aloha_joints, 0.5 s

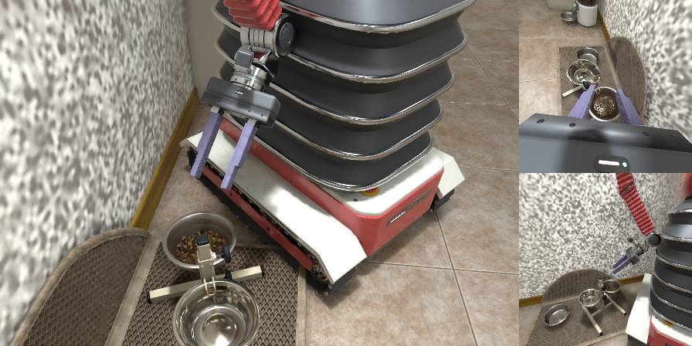R joints 83 101 110 -10 -77 -13, 117 -397 351, 25 -68 -69, -91 -42 8, 51. Camera 587 -665 819, -59 47 -65, 63 78 -1
[1.441, 1.760, 1.918, -0.170, -1.337, -0.227, 0.40]

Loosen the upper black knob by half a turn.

[1.366, 1.788, 1.833, -0.189, -1.233, 0.216, 0.40]
